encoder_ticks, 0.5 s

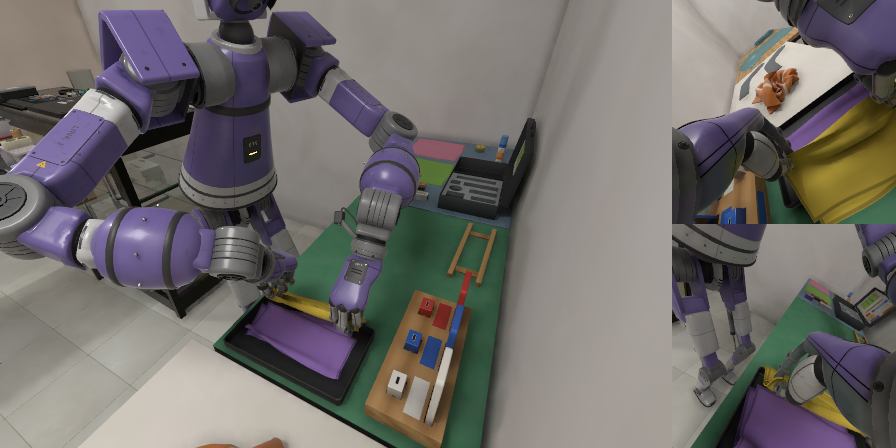R joints 59 61 -66 111 99 -66 -66, 309 -168 866, -11 -2 -99, -26 97 1, 0, tips 18 40 123, 23 56 125, 3 46 124, -10 43 55. L joints 79 12 -82 77 68 -48 -14, 478 -126 865, 3 0 -100, -25 97 -1, 0, tips 17 -41 123, 25 -54 125, 6 -51 125, -10 -43 56. Torso joints 482. Base. Camera 737 -425 1351, -57 61 -55, 73 68 -2
2723,2742,1298,3316,3171,1292,1295,0,18,40,123,23,56,125,3,46,124,-10,43,55,2950,2181,1115,2929,2823,1502,1887,0,17,-41,123,25,-54,125,6,-51,125,-10,-43,56,482,0,0,2048

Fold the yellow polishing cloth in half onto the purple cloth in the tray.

2708,2763,1291,3217,3218,1287,1163,0,17,54,117,21,48,122,5,39,120,-10,44,55,2931,2059,1116,2753,2836,1538,1819,0,17,-56,117,22,-44,121,5,-40,120,-10,-43,55,482,0,0,2048
